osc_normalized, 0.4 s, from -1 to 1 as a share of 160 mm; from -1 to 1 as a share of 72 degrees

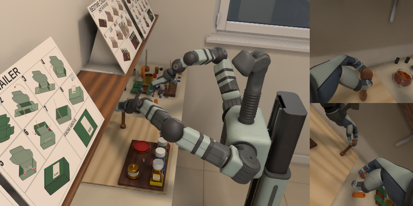R 462 -265 181, 0 0 -100, 99 -12 0, 14, tips 13 21 104, 13 58 105, 5 37 62, -8 34 55. L 620 -183 143, 1 -78 -62, -100 0 -1, 31, tips 12 -15 105, 20 -58 106, 5 -58 105, -8 -34 55. Base. Camera 321 1165 977, 9 -86 -51, -99 -14 6

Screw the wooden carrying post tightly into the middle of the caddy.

[0.000, 0.000, 0.000, 0.000, 0.000, 0.000, 0.65, 0.000, 0.000, 0.000, 0.000, 0.000, 0.000, 0.000, 0.000, 0.000, 0.000, 0.000, 0.000, -0.015, 0.023, 0.018, 0.000, 0.000, 0.000, 0.68, 0.012, -0.117, -0.033, -0.002, 0.061, -0.016, -0.005, 0.056, -0.019, 0.000, 0.001, -0.018, 0.000, 0.000, 0.000]
